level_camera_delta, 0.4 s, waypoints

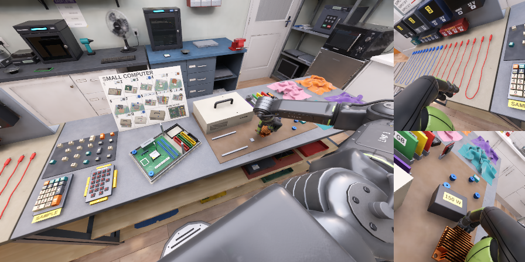R 352 513 466, 0 100 -1, 93 0 38, 52, tips 15 17 124, 24 83 125, 7 84 125, -10 41 57, -22 41 52. L -569 351 -11, 0 100 0, 89 0 -46, 96, tips 15 12 123, 21 -106 124, 4 -106 125, -13 -107 122, -28 -104 102. Base. Head -28 48. Camera 571, 0 74 67, 100 0 0

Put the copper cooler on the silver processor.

R420447483501494500485t502529492i499485498m499485497r500500500l500501499 L499500500r500500500 B500500500
